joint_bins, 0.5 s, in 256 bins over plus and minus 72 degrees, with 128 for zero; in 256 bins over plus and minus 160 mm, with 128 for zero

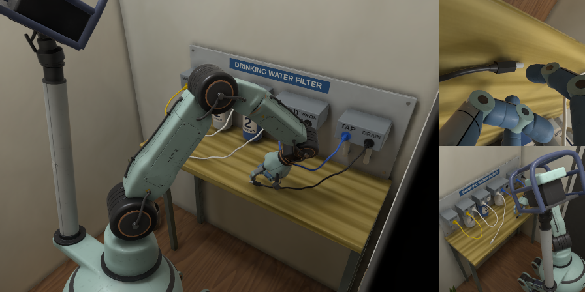R joints 35 24 100 37 71 -143, 405 -143 44, 3 56 -83, 4 82 56, 36, tips 0 28 102, 21 13 147, -21 13 147. Torso joints 114. Base. Camera -407 -548 821, 66 47 -58, 57 -82 -1

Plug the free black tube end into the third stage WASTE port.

127 133 131 132 121 125 65 128 128 128 128 128 128 128 128 128 128 128 128 128
